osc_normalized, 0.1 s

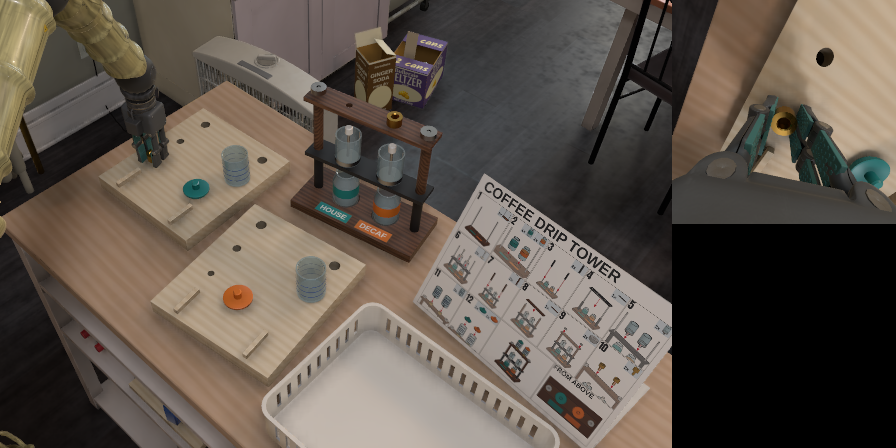R 832 -7 915, 0 1 -100, -7 -100 -1, 28. Base. Camera -210 -840 2089, 63 22 -75, 35 -94 2

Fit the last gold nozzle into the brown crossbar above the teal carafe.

[0.000, 0.000, 0.017, 0.000, 0.000, 0.000, 0.66, 0.000, 0.000, 0.000]
